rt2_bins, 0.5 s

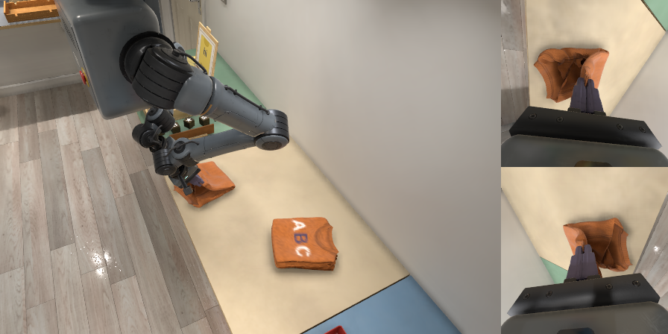R 164 -77 926, 55 10 -83, -83 -2 -56, 3. L 155 41 925, 56 -7 -83, 83 3 55, 5. Base. Camera -150 -871 1861, 40 58 -71, 85 -52 5

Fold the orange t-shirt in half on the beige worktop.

0 128 128 132 128 128 128 255 128 128 132 128 128 128 236 128 128 128
